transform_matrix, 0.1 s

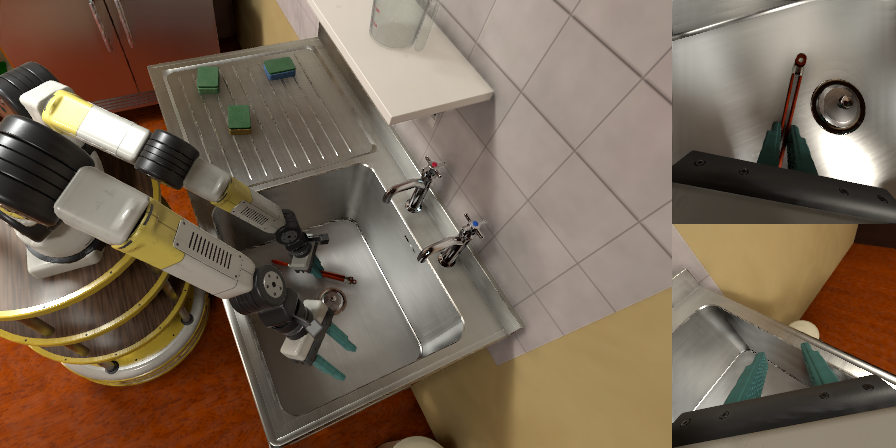R 561 -644 369, 50 -51 -71, -71 -70 0, 50. L 667 -310 21, 35 -24 -90, -56 -83 0, 12. Camera 388 -766 1201, 29 44 -85, 92 -38 12
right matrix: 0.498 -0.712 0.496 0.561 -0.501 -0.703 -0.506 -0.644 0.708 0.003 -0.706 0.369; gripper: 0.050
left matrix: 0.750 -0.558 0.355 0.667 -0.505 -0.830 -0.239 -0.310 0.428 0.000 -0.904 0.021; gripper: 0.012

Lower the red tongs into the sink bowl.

right matrix: 0.499 -0.710 0.497 0.561 -0.500 -0.704 -0.504 -0.644 0.707 0.003 -0.707 0.369
left matrix: 0.751 -0.558 0.353 0.667 -0.505 -0.830 -0.238 -0.311 0.426 0.000 -0.905 0.020; gripper: 0.052
